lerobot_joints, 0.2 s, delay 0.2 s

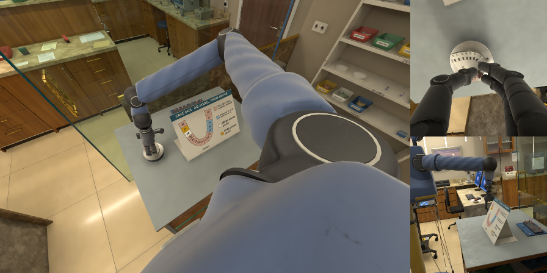R joints 84 43 -106 112 -67 -15 4, 676 -192 972, 8 6 -99, -88 47 -4, 3, tips 0 -13 176, 15 8 177, -15 16 178. Torso joints 918. Base. Head -45 52. Camera 111 -60 1727, 43 -43 -79, -71 -71 0
{"j1.pos": 83.5, "j2.pos": 43.0, "j3.pos": -106.4, "j4.pos": 111.9, "j5.pos": -67.0, "j6.pos": -15.1, "j7.pos": 4.4, "grip.pos": 2, "thumb_x.pos": 0.0, "thumb_y.pos": -13.4, "thumb_z.pos": 176.3, "index_x.pos": 15.2, "index_y.pos": 7.6, "index_z.pos": 177.1, "middle_x.pos": -15.2, "middle_y.pos": 16.5, "middle_z.pos": 178.0, "t1.pos": 918.4, "forward.pos": 0.0, "left.pos": 0.0, "turn_left.pos": 0.0, "pan.pos": -45.1, "tilt.pos": 51.9}

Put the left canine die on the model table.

{"j1.pos": 83.3, "j2.pos": 43.0, "j3.pos": -106.5, "j4.pos": 111.8, "j5.pos": -66.8, "j6.pos": -15.2, "j7.pos": 4.2, "grip.pos": 0, "thumb_x.pos": 0.0, "thumb_y.pos": -9.5, "thumb_z.pos": 174.8, "index_x.pos": 15.2, "index_y.pos": 7.1, "index_z.pos": 177.2, "middle_x.pos": -15.2, "middle_y.pos": 11.5, "middle_z.pos": 176.1, "t1.pos": 918.4, "forward.pos": 0.0, "left.pos": 0.0, "turn_left.pos": 0.0, "pan.pos": -45.0, "tilt.pos": 51.9}
